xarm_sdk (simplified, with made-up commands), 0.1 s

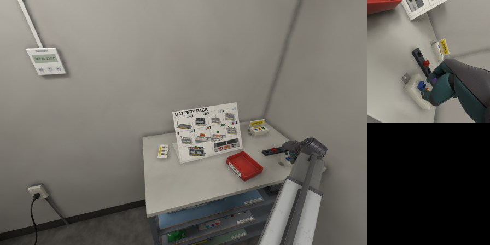R 513 -575 57, 5 -45 -89, 100 3 4, 5, tips 15 30 122, 15 68 123, 7 32 70, -8 29 65, -17 31 57. Base. Camera 40 148 679, 82 -20 -53, -23 -97 0
arm.set_servo_cartesian([513.3, -575.4, 56.8, 177.7, 26.9, 90.6])
arm.set_gripper_position(43)
arm.move_thumb(14.8, 30.2, 121.9)
arm.move_index(15.5, 68.0, 122.8)
arm.move_middle(7.1, 31.8, 70.5)
arm.move_ring(-8.2, 28.7, 65.4)
arm.move_little(-17.3, 31.0, 57.2)
base.move(0.0, 0.0, 0.0)

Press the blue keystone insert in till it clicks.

arm.set_servo_cartesian([529.2, -573.7, 62.8, 177.7, 26.8, 90.6])
arm.set_gripper_position(128)
arm.move_thumb(14.9, 24.0, 121.9)
arm.move_index(14.5, 72.0, 122.8)
arm.move_middle(6.0, 34.8, 82.5)
arm.move_ring(-8.2, 29.7, 70.4)
arm.move_little(-17.2, 32.0, 64.2)
base.move(0.0, 0.1, 0.0)
